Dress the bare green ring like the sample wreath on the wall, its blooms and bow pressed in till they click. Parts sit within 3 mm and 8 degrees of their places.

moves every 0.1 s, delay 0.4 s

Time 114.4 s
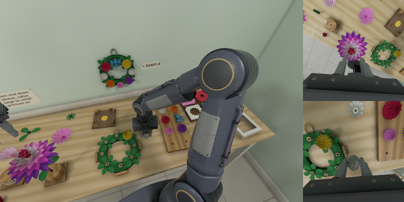C546 R491654337501600500599499513033e540540307 L386598302500600500578500563036e418537231

hold
hold
hold
hold
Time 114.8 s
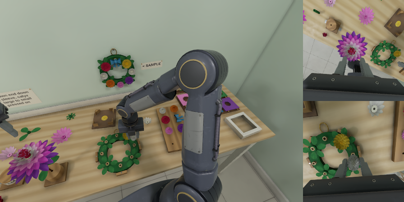C546 R477656336500600500599500513033e529543313 L387598302500600500578500563036e418537230

hold
R502500500
hold
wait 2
R501507497
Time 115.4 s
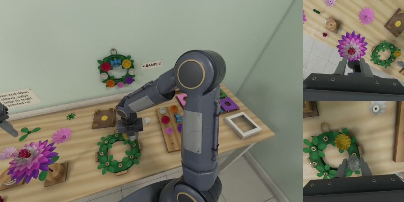C546 R477657336500600500599500513033e529543313 L386598302500600500578500563036e418537230

R502516495
R502521494
R501521496
R501519497
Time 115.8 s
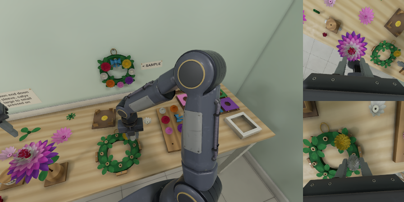C546 R477658336500600500599500513033e528543313 L386598302500600500578500563036e418537231

R501516498
R501512499
R500510499
R500508499
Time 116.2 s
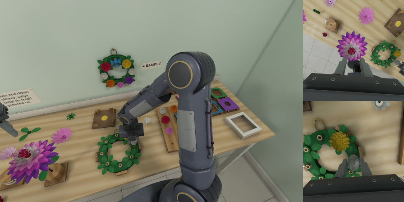C546 R478667334500600500599500513033e523546316 L386598302500600500578500563036e418537230

R501507500
R501505500
R501504500500500500507
R501504499500500500507
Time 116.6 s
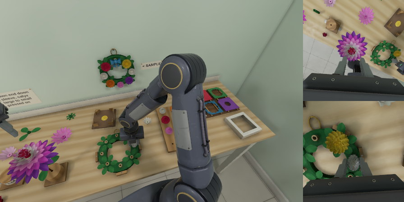C546 R478671334500600500599500513033e520548318 L386598302500600500578500563036e418537230

R501504499500500500507
R501504499500500500507
R501504499500500500507
R501504499500500500507
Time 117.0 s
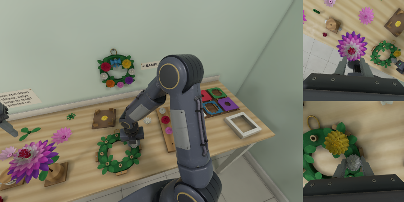C546 R478672334500600500599500513041e519549319 L386598302500600500578500563036e418537231

R501504499500500500507
hold
R501503499499500500507
hold
hold
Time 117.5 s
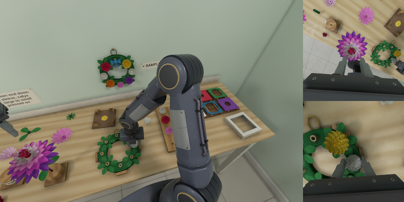C546 R478672334500600501599500513045e519549319 L386598302500600500578500563036e418537231

R501499499
R501496499
R501495499
hold
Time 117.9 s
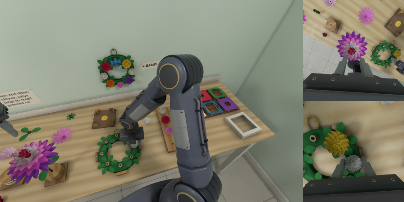C546 R478672334500600500599500513045e519549319 L386598302500600500578500563036e418537231

R501497500
hold
R501498500500500500510
R501500500501500500503
R501501500501500500510
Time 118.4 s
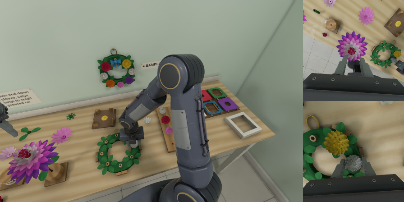C546 R478672334500600500599500513045e520548319 L387598302500600500578500563036e418537230

hold
R501499499
R501488499
R503476500
R512466505
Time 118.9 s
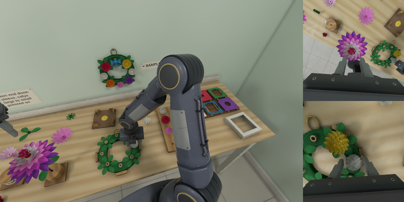C546 R478672334500600500599500513055e519548319 L386598302500600500578500563036e418537230

R523463510
R537474515
R546488519
R551496522
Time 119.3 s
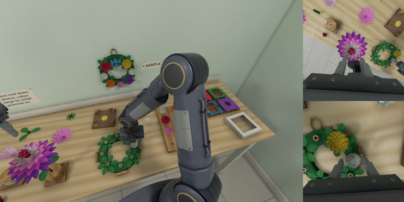C546 R479665334500600500599500513055e526544315 L387598302500600500578500563036e418537230

R552498523
R552500522
R550501521
R548503521
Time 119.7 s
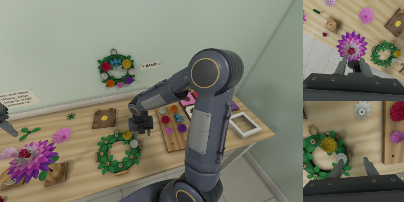C546 R494656341500600500599500513055e541541310 L386598302500600500578500563036e418537231

R545507519
R532512513
R518514507
R507509503
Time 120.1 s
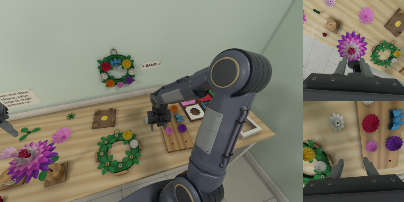C546 R513656350500600500599500513055e548541308 L386598302500600500578500563036e418537231

hold
hold
hold
hold
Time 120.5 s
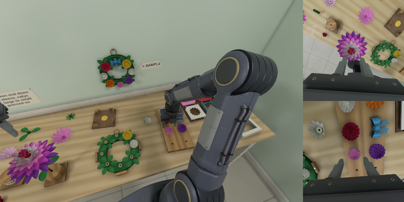C546 R527662356500600500599500513055e551543311 L386598302500600500578500563036e418537230

hold
R499499499
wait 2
R500500499
hold
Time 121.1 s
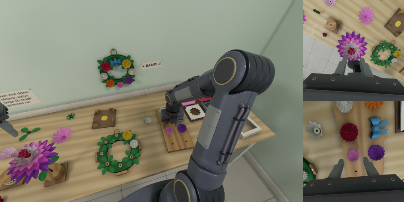C546 R527662356500600500599500513055e551543311 L386598302500600500578500563036e418537230

R500501499
R500507499
R500516499
R500522499
R501524499
R501520499500501501500
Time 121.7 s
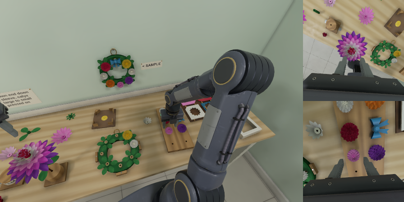C546 R527662356500600500599500513055e551543311 L386598302500600500578500563036e418537230

R501516499
R500508499500500500500
hold
hold
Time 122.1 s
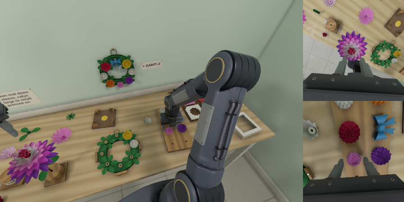C546 R527672356500600500599500513055e548548319 L386598302500600500578500563036e418537230

R500499499500500500479
hold
hold
hold
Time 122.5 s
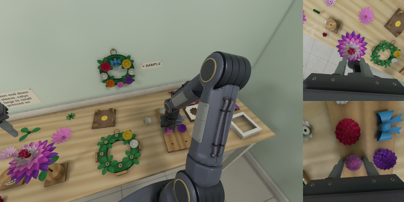C546 R527675356500600500599500512055e547549320 L386598302500600500578500563036e418537230

hold
hold
hold
hold
hold
